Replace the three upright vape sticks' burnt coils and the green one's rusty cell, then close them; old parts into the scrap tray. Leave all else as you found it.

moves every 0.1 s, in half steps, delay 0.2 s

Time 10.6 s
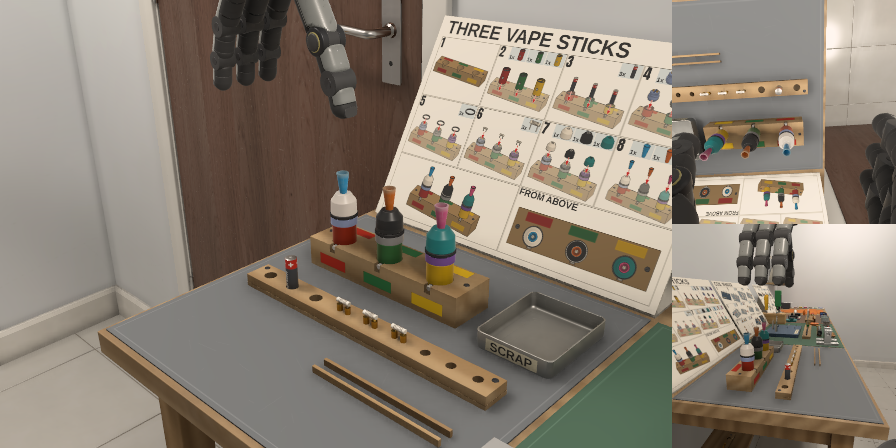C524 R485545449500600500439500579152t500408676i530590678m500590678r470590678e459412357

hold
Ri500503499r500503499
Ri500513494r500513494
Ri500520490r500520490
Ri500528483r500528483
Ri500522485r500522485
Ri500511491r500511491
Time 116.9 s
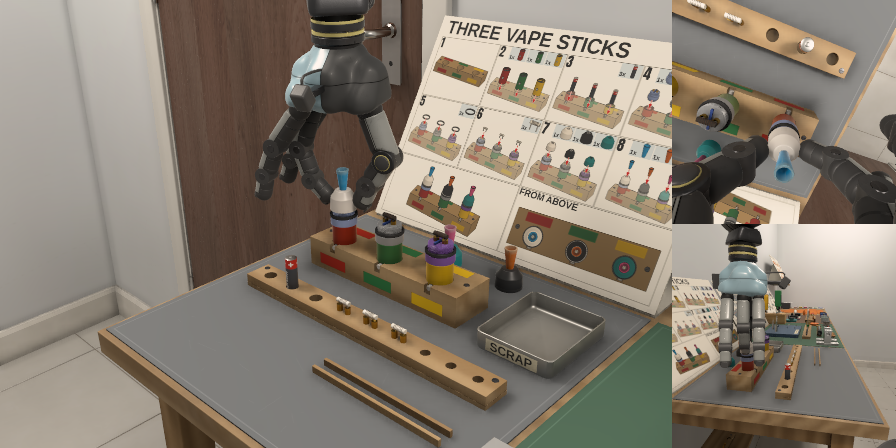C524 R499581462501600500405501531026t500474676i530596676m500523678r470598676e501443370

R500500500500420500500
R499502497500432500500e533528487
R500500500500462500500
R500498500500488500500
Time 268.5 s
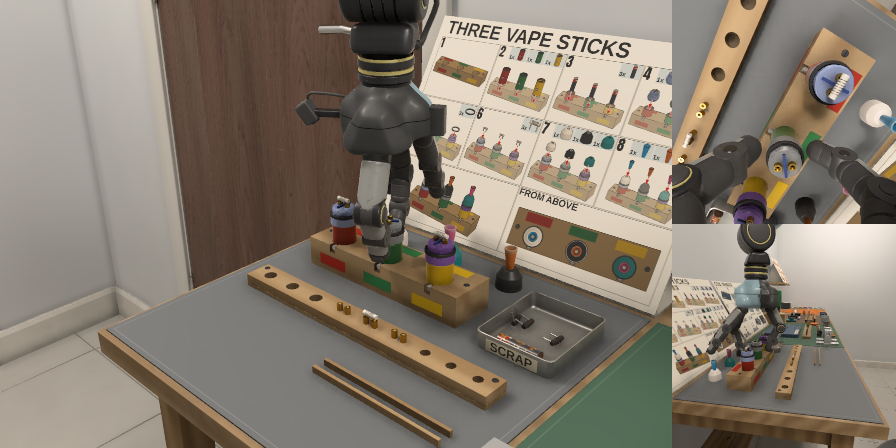C524 R511589449500600500517499599042t500466676i530620661m500532678r470621660e488435374

R500500500498434499500i500502498m500495500e534514479
R500502500500456500500t500505500m500495500
R502500501500476500500t500505500m500495500r500501500
R500500500500498500500t500501500m500498500
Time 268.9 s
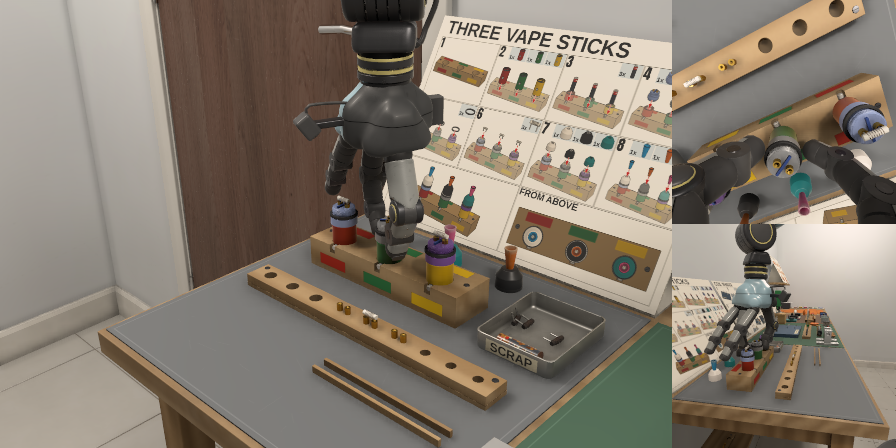C524 R512589449500600500466500594033t500471676i530624657m500527678r470624657e495437369

R500500500500516500500t500502499i500499501m500495498r500498502
R500500500500542500500t500505498i500493506m500491497r500494505
R500500500500564500500t500508497m500488496r500493506
R500500500500582500500i500492506r500492506
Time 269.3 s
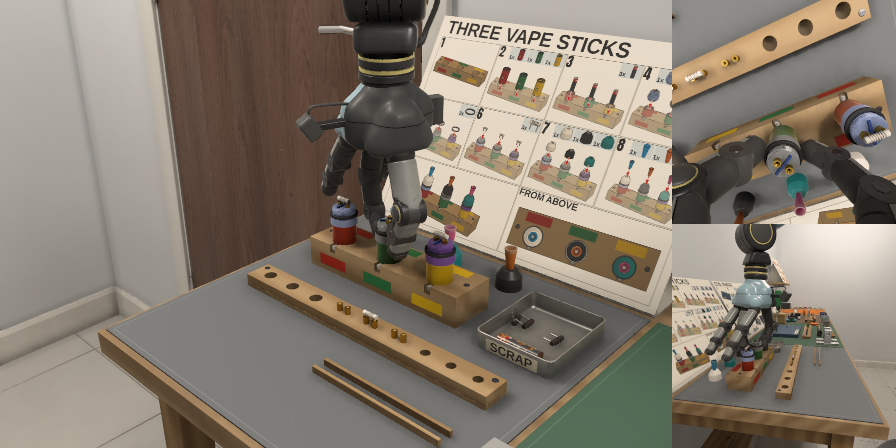C524 R512589449500600500478500597030t500472676i530623659m500525678r470622659e494437370

R500498500500592500500t500508498i500492506m500488496r500492506
R500498500500596500500i500492506r500492506
R500500500502598501500i500492505r500492505
R500498500502598501500i500492505r500492505
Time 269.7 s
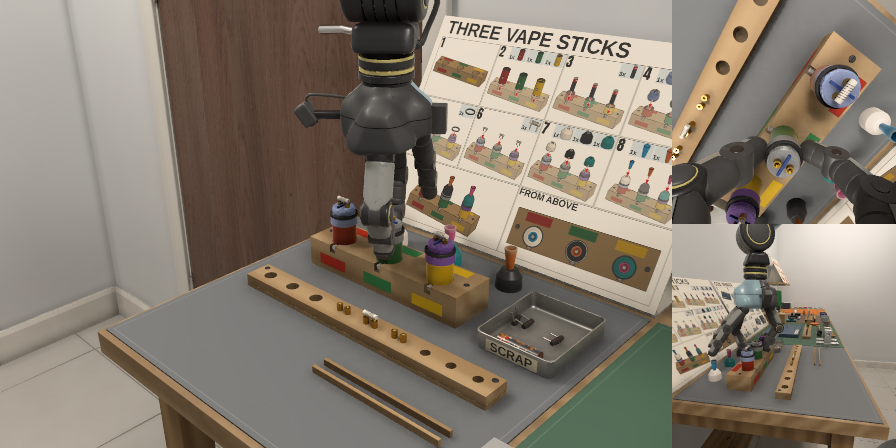C524 R512589449500600500543500590028t500473675i530613666m500524678r470613666e485434376

R500498500500596500500i500492505r500492505
R500500500500596500500i500492505r500492505
R500500500500594500500i500492504r500492505
R500500500500578500500
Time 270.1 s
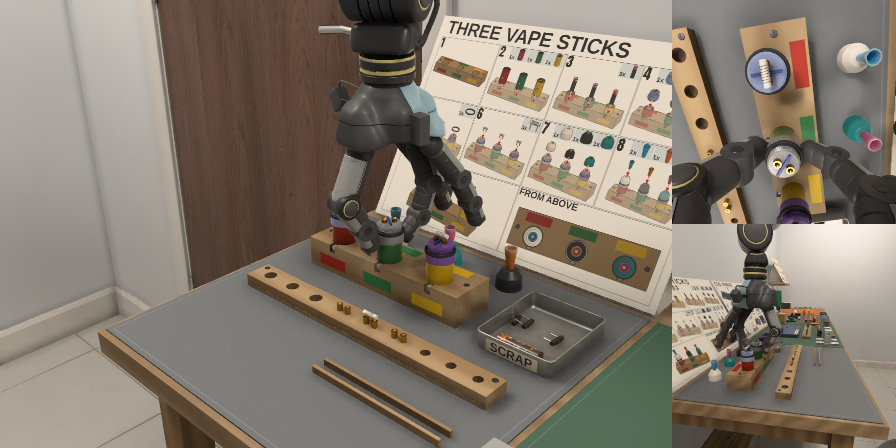C524 R512589449500600500593500537028t500473675i530603673m500524678r470604672e477433382

R500498500500558500500e480498512
R498498499500532500500i500496501
hold
Rt500506498i500498501m500490497
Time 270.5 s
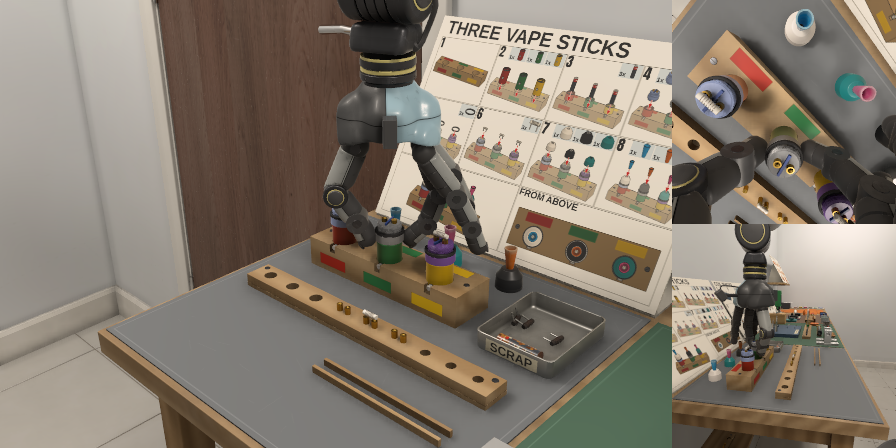C524 R512589449500600500600500492028t500473675i530597675m500524678r470598675e472432385

Rt500507498m500488496
Rt500505498m500490497
R500500500500496500500t500502499m500497499
R500500500500488500500t500499500m500501500
R498498499500472500500
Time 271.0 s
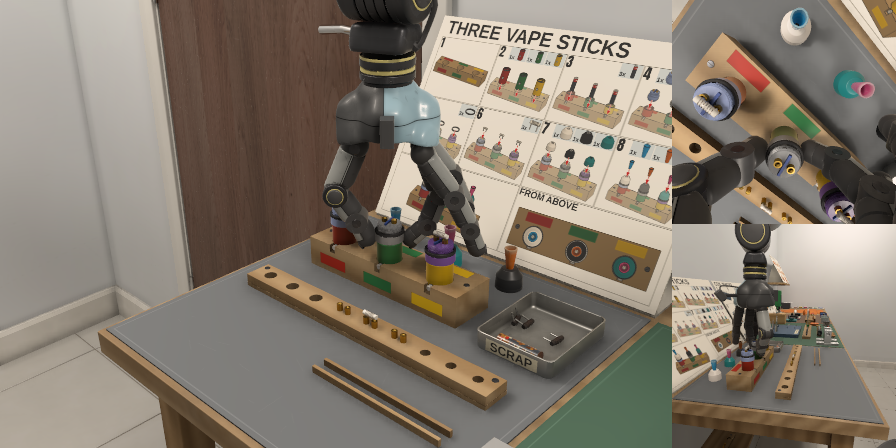C524 R512589449500600500600500492028t500473675i530595676m500525678r470598675e472432385

R499498497500452500500t500499500
R501500498500428500500t500498500m500500499
R500500500500410500500t500496500i500502499m500502500r500502499
R500500500500404500500t500495500i500511494m500505500r500510494
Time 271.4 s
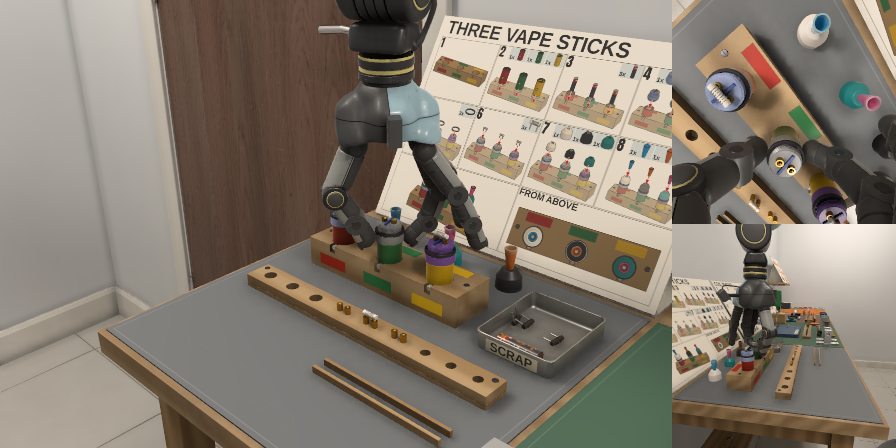C524 R512589449500600500598500520032t500472675i530595676m500527678r470598675e476433383

R499500497500404500500i500518490r500515491
R499500497500404500500i500520488m500503500r500515490
R501500498500404500500t500498500i500518488r500514490
R501500498500404500500i500512491r500512490
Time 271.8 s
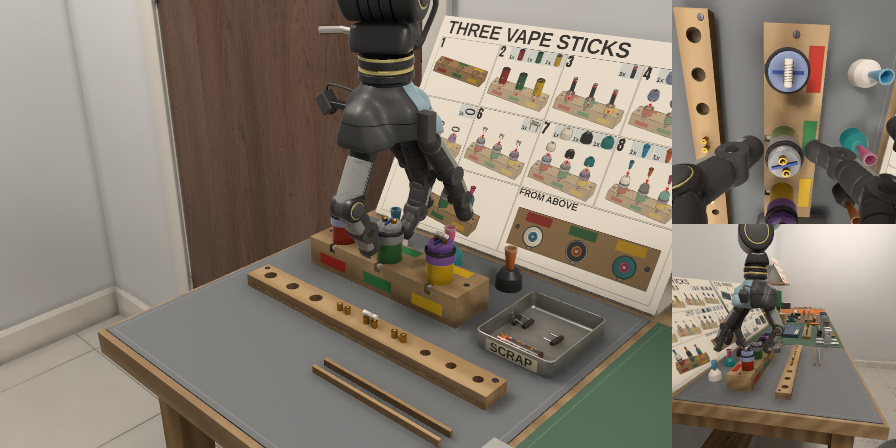C524 R511589449500600500559499581040t500468675i530608669m500531678r470609669e484434377

R500500500500406500500t500501500i500508493m500499500r500510492e546514470
R500500500500418500500t500505500m500495500
R500500500498434499500t500509500m500492500
R500500500500456500500t500501500m500499500
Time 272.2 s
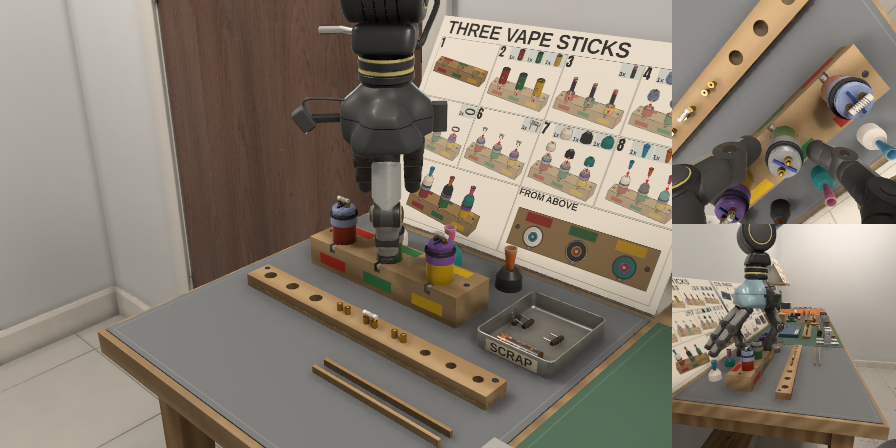C524 R511589449500600501491499600041t500467676i530623658m500531678r470624658e493436371

R500498500500476500500t500503499i500498502m500494498r500498502
R500498500500498500500t500506498i500494505m500491497r500494505
R500500500500518500500t500508498i500493506m500488497r500491508
R500500500500542500500i500492506r500492507
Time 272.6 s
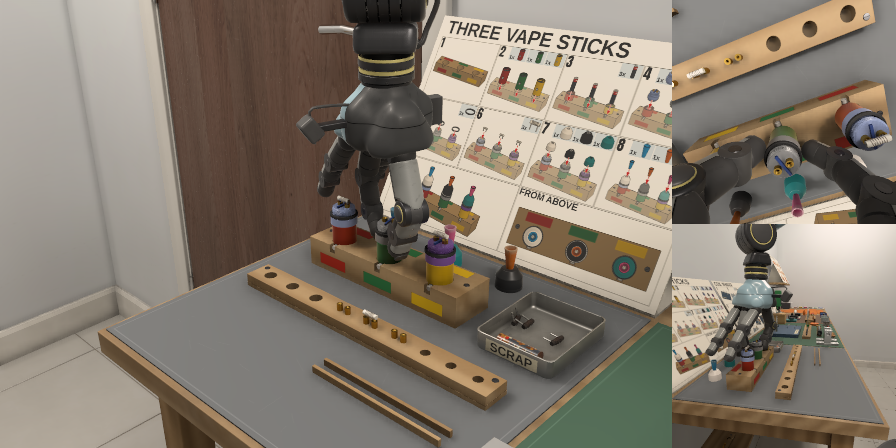C524 R512589449500600500463500593031t500471675i530623658m500526677r470624658e495437369

R500500500500564500500t500507498i500492506r500492506
R502500501500582500500i500492506m500489497r500492506
R502500501500592500500i500492505r500494504
R500500500500596500500i500492505r500498501
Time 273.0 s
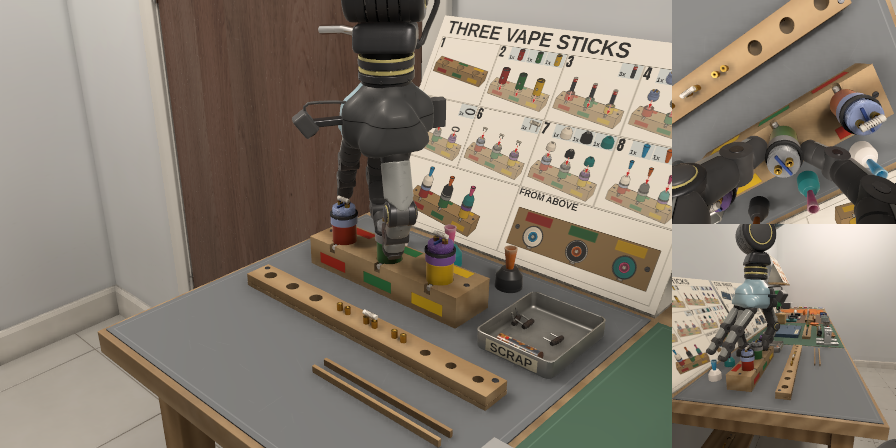C524 R512589449500600500499500600028t500473675i530614665m500524677r470612667e490435373

R500500500500598500500i500492505e466492521
R501500498500596500500i500492505
R503500499502596501500i500492504
R500500500500596500500i500493503
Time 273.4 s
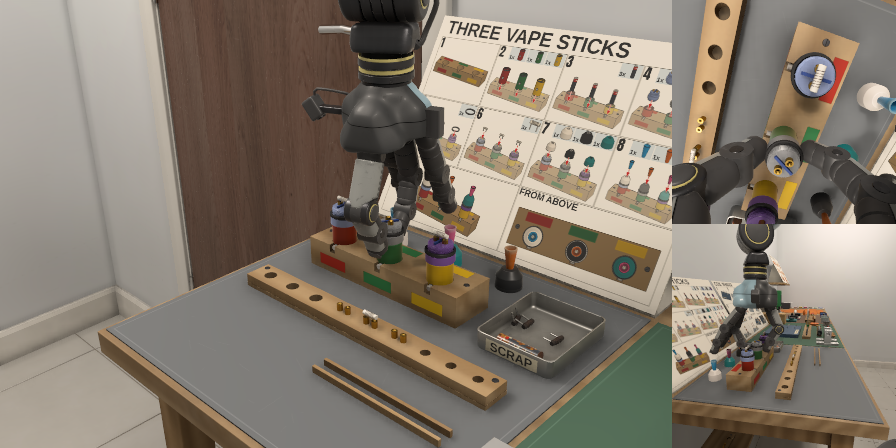C524 R512589449500600500567500574028t500473675i530604672m500524677r470604673e482433379

R500500500500594500500
R500500500500578500500i500497502r500505497
R501500498500558500500t500505499i500498501m500492498r500504498
R500500500500528500500t500502499i500500499m500497499r500501499
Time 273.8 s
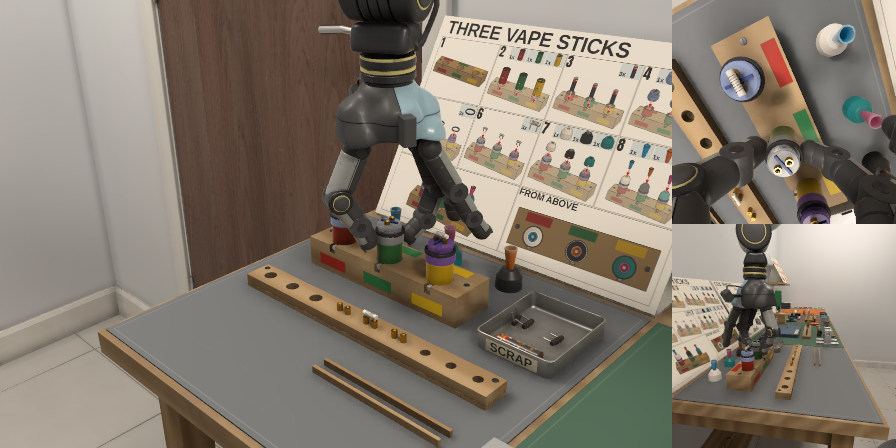C524 R512589449500600500599500512028t500473675i530597675m500524677r470603673e474433384

R500500500500500500500t500499500i500501499m500501500r500498501
R501500498500472500500i500502499r500497502
R501500498500450500500t500499500r500499501
R498500499500432500500t500499500m500501500
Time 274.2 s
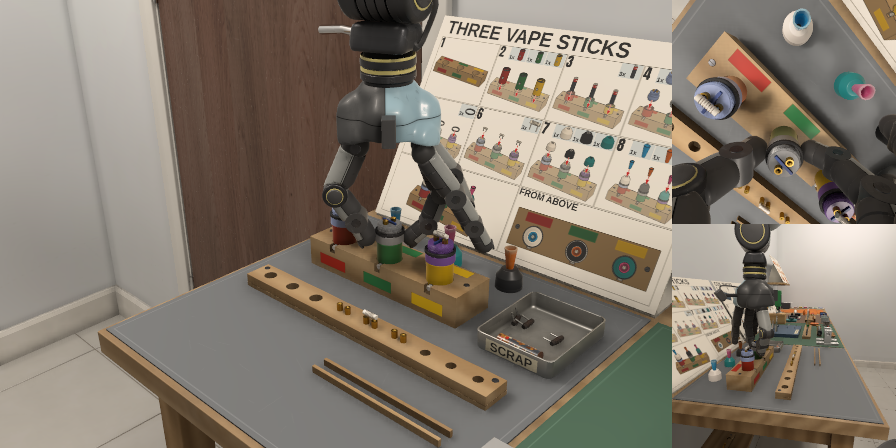C524 R512589449500600500600500498031t500472675i530596675m500526677r470604673e473433385

R498500499500420500500t500497500i500504498m500504500r500502499
R498500499500414500500t500496500m500505500
R500500500500414500500t500500501i500527482m500500501r500518486
R500500500500422500500t500504501m500496501r500520484
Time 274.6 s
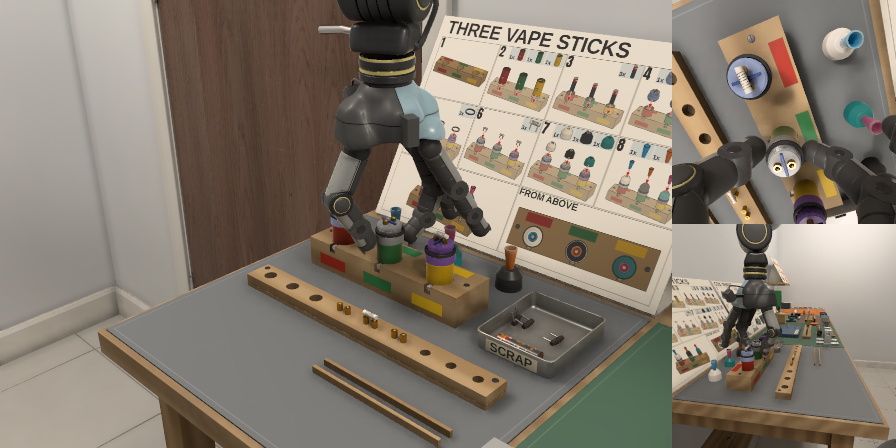C524 R512589449500600500587500550035t500470675i530599674m500528678r470604673e479433380

R501500498500436500500t500504500m500496500
R499500497500456500500t500505500m500494500
R500500500500476500500t500502499m500497499
R499500502500498500500t500504499i500498502m500493498r500505496
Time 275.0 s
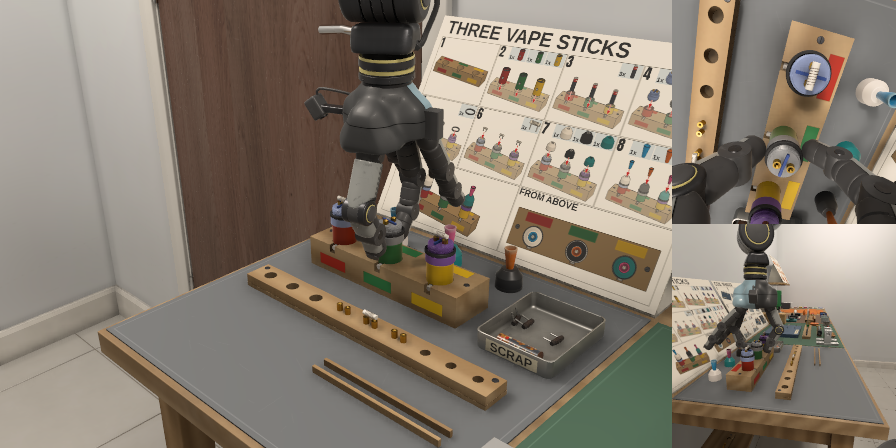C524 R512589449500600500548500588032t500472676i530623658m500527678r470618663e485434376

R500500500500516500500t500507498i500494505m500488496r500501499
R500498500500542500500t500508498i500493506m500487496r500496503
R500498500500564500500t500508497i500492506r500492506
R500500500500578500500t500508498i500492506m500487496r500492506e476496517
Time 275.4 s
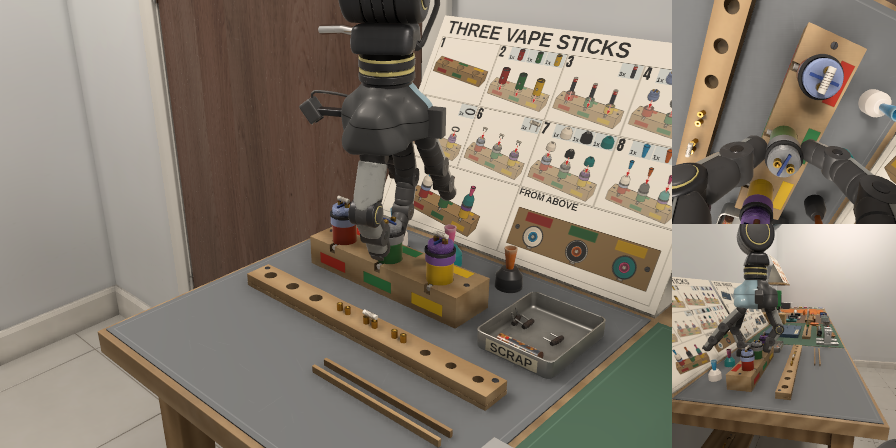C524 R512589449500600500551500586028t500473676i530621660m500525678r470620661e483434378

R500500500500584500500i500492506r500492506
R500500500502586501500i500492505r500492505
R500500500500584500500i500492505r500493504
R502498501500574500500i500492505
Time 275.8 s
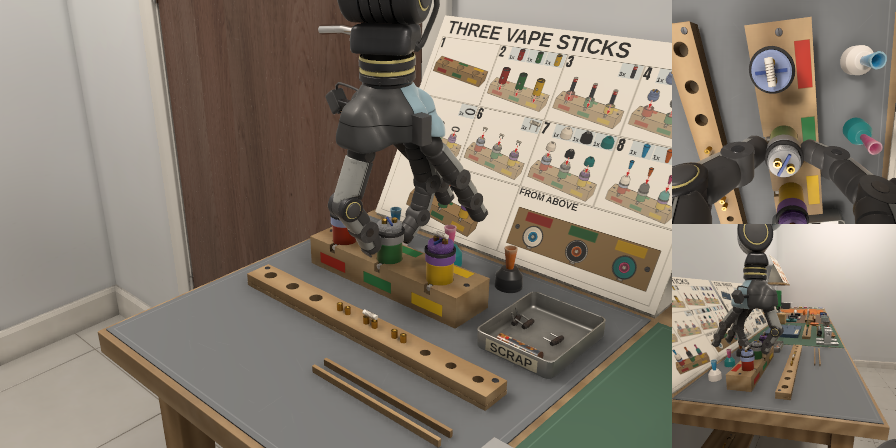C524 R512589449500600500591500542028t500473676i530611667m500524678r470610669e477433382

R500500500500558500500i500492505r500494503
R500500500500532500500i500492504r500494503
Ri500493503r500494503
Ri500495502r500495502
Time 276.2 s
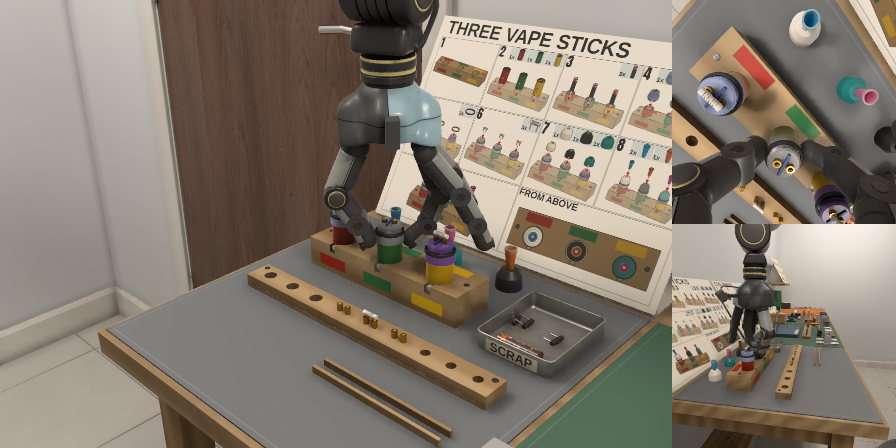C524 R512589449500600500600500493028t500473676i530602673m500524678r470602673e472433385

hold
Rt500506498m500491497
R500498500500496500500t500502499i500501500m500497499r500501500
R500498500500488500500t500499500m500501500r500503499
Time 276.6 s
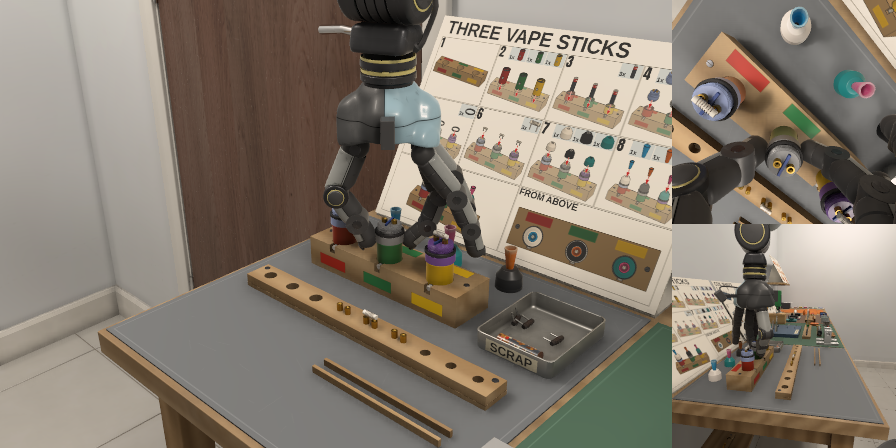C524 R512589449500600500600500492028t500473676i530596676m500524678r470596675e472433385

R500500500500468500500r500502499
R500500500500446500500t500499500
R501500498500422500500t500499500m500501500
R499500497500404500500t500497500m500503500
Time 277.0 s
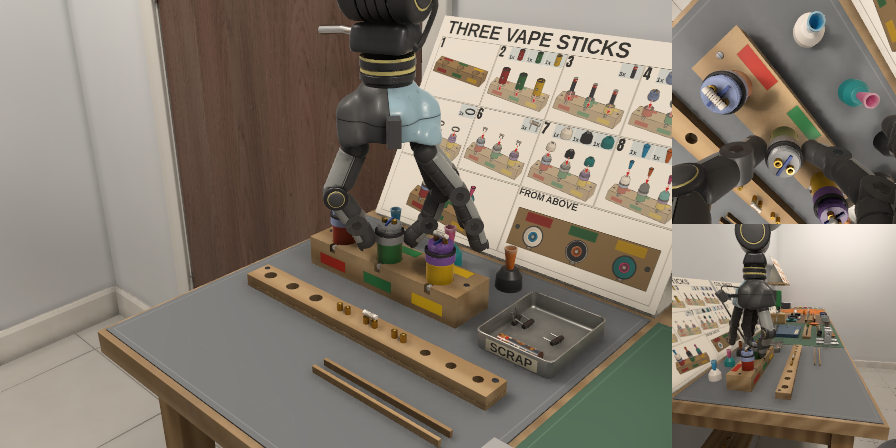C524 R512589449500600500599500516031t500472676i530597675m500526678r470598675e475433384

R499500497500398500500t500494500i500509495m500505500r500509495
R501500498500398500500t500501500i500528481m500499500r500526482
R501500498500408500500t500505500i500526482m500495500
R500498500500422500500t500505500m500495500
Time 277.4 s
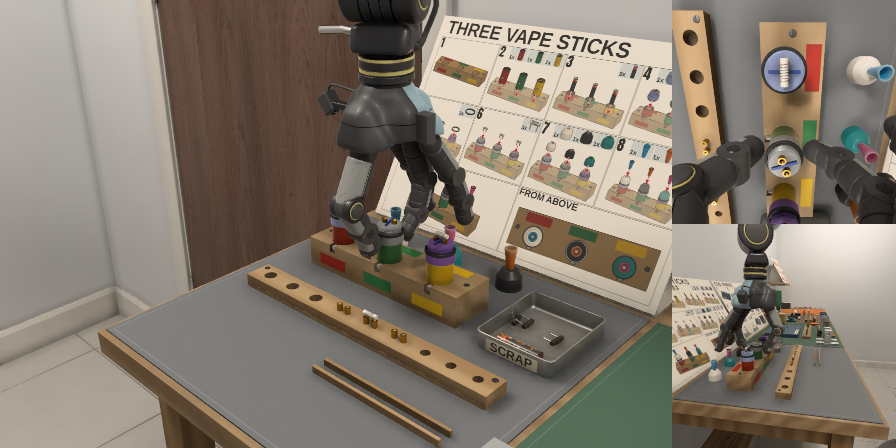C524 R512589449501600500561500579038t500468676i530608670m500529678r470608669e483434378

R500498500500446500500t500505500m500495500
R500500500500470500500t500505498i500501500m500492497r500501500
R500500500500492500500t500513496i500495505m500480493r500497503
R500500500500512500500t500520492i500493506m500471487r500493506
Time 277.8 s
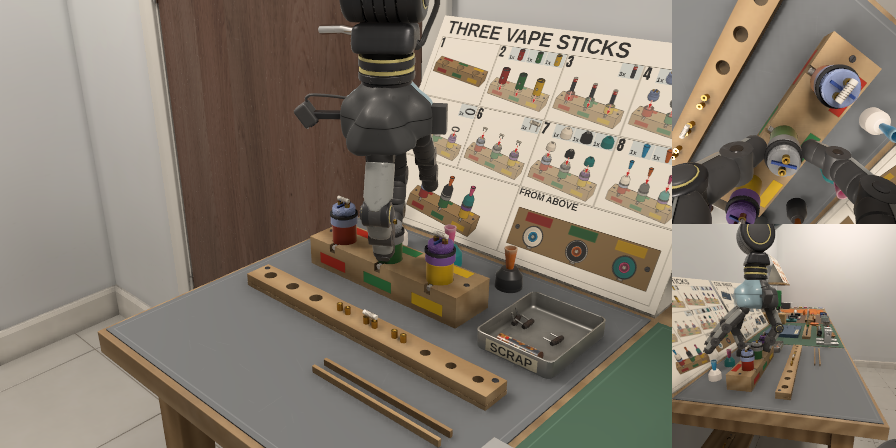C524 R512589449501600500521500598030t500472676i530624657m500525678r470625657e488435374

R500500500500528500500i500493506m500471487r500493506
R502498501500540500500t500520492i500492506m500470487r500492506
R502498501500544500500i500492506m500470488r500492506e489496506
R503498499500544500500i500492506r500492506
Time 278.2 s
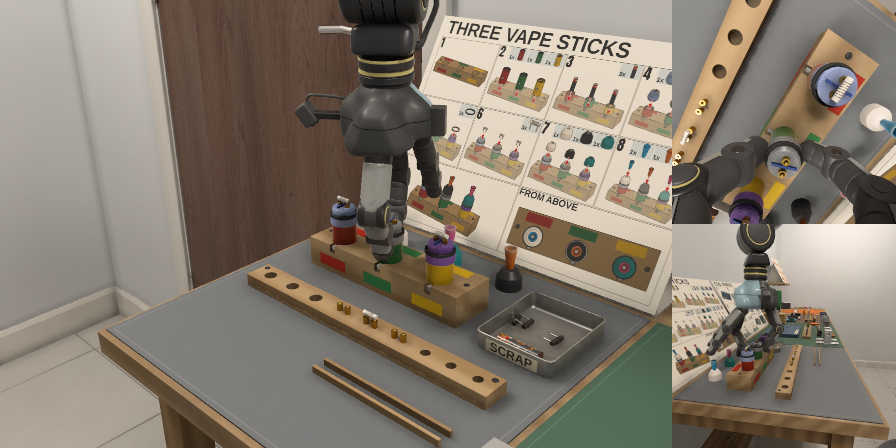C524 R512589449500600500539500592027t500474675i530617664m500524677r470617663e486434376

R503498499500546500500i500492505r500492505
R503498499500546500500i500493504r500492505
R501498498500546500500r500492505
R503498499500546500500i500494503r500492505
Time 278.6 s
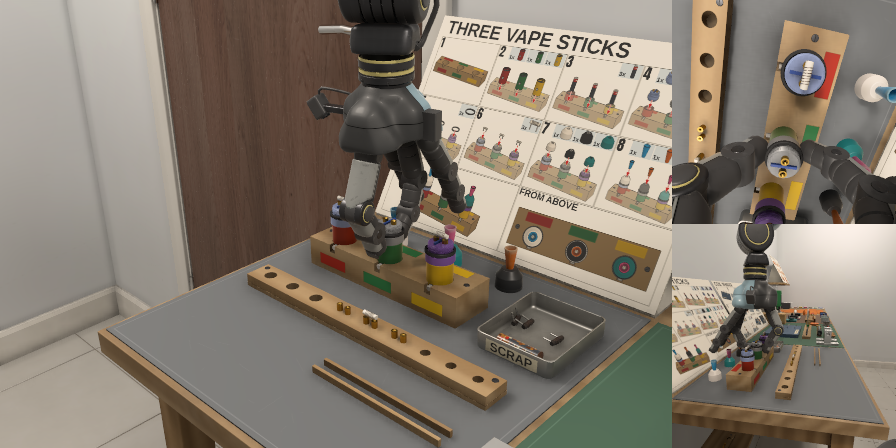C524 R512589449500600500567500574026t500474675i530606671m500524678r470607670e483434378

R500500500500546500500i500494503
R500500500500546500500i500494503r500497501
R500498500500546500500i500495502
R500498500500546500500i500495502r500499500
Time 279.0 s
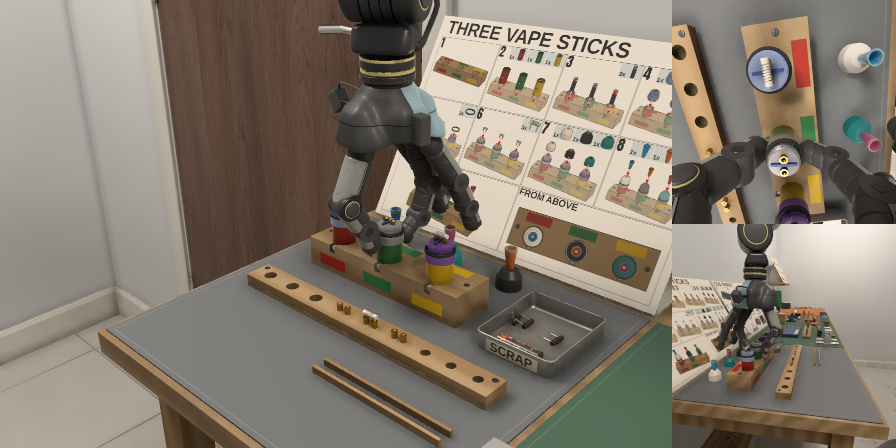C524 R512589449500600500588500547026t500474675i530600674m500524678r470599675e479433381

R500500500500546500500r500497501
R503500499500546500500
R502500494500546500500r500496501
R502500494500546500500
